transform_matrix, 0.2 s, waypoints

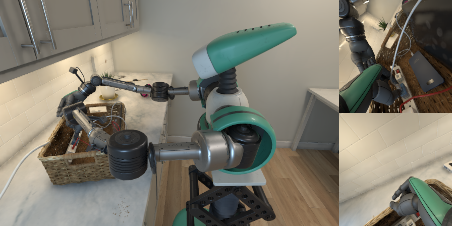R 747 -69 1085, 19 82 -54, 87 -39 -30, 0, tips 15 37 124, 16 56 126, 6 44 74, -10 40 66, -22 39 59. L 661 -19 1010, 37 1 -93, -27 96 -9, 2, tips 15 -35 124, 16 -59 125, 7 -45 62, -10 -43 56, -22 -42 51. Base. Camera 202 649 1494, 6 -88 -47, -100 -7 1
right matrix: 0.457 0.870 0.188 0.747 0.412 -0.394 0.822 -0.069 0.789 -0.298 -0.538 1.085; gripper: 0.000; thumb: 0.015 0.037 0.124; index: 0.016 0.056 0.126; middle: 0.006 0.044 0.074; ring: -0.010 0.040 0.066; little: -0.022 0.039 0.059
left matrix: -0.888 -0.272 0.370 0.661 -0.288 0.958 0.013 -0.019 -0.358 -0.095 -0.929 1.010; gripper: 0.002; thumb: 0.015 -0.035 0.124; index: 0.016 -0.059 0.125; middle: 0.007 -0.045 0.062; ring: -0.010 -0.043 0.056; little: -0.022 -0.042 0.051
base: 0.000 0.000 0.000

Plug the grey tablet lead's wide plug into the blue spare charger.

right thumb: 0.015 0.037 0.125; index: 0.017 0.057 0.125; middle: 0.006 0.044 0.075; little: -0.021 0.039 0.059
left matrix: -0.871 -0.281 0.402 0.661 -0.282 0.958 0.058 -0.021 -0.401 -0.063 -0.914 1.008; gripper: 0.000; thumb: 0.019 -0.063 0.112; index: 0.021 -0.030 0.110; ring: -0.010 -0.044 0.055; little: -0.021 -0.042 0.051
